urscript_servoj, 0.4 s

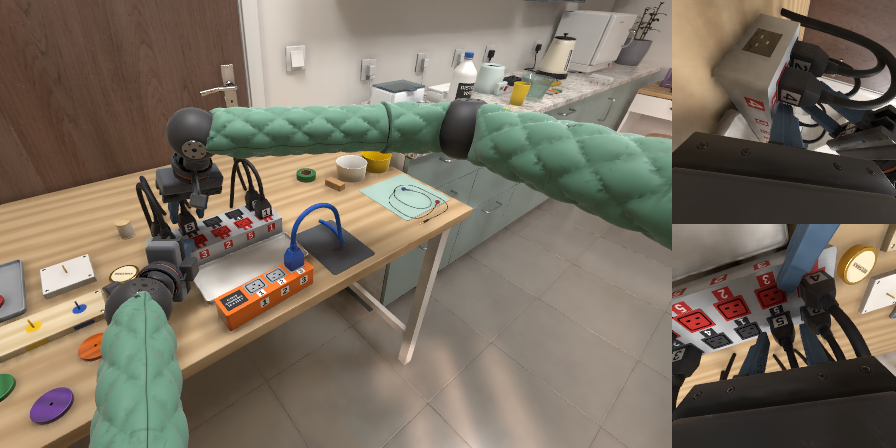R joints 68 70 -68 89 67 -75 69, 843 -659 98, 34 -17 -93, 73 67 15, 43. L joints 66 -20 -78 41 127 -24 -161, 825 -601 61, 11 -97 -23, 2 -23 97, 0. Torso joints 612. Camera 510 -87 511, 2 -81 -59, -100 -6 4
servoj([1.1868, 1.2139, -1.1878, 1.5482, 1.1612, -1.3092, 1.1978]) # right
rq_move(156) # right
servoj([1.1536, -0.3570, -1.3680, 0.7204, 2.2221, -0.4208, -2.8065]) # left
rq_move(255) # left
set_torso([0.612])

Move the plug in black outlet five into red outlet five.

servoj([1.1727, 1.1887, -1.1969, 1.5034, 1.1360, -1.3027, 1.1784]) # right
servoj([1.1597, -0.3807, -1.3960, 0.6695, 2.2130, -0.4439, -2.7883]) # left
set_torso([0.611])
